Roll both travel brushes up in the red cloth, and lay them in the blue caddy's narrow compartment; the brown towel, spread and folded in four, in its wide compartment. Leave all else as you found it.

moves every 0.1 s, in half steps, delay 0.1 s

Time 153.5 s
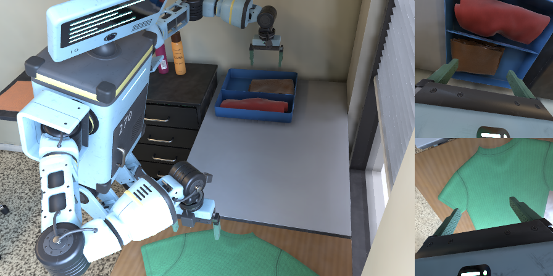C541 R475722404500600500596500472110e412668361 L547716614500600501403500524110e472651631

done
